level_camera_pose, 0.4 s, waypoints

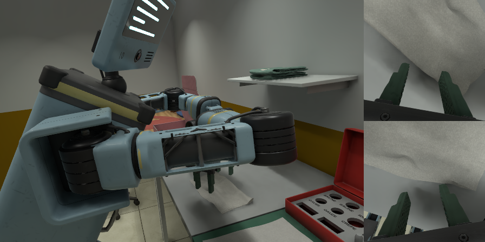R 38 411 709, 1 100 4, 78 2 -63, 42. L 127 412 824, -3 100 -3, -78 -1 62, 44. Base. Camera 466, -2 24 97, 100 10 0
R509603427501600504578502437042 L532603456497600497422499562044 B500500500

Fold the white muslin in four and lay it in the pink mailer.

R510607437504600503539501408042 L535607448494600498459499591044
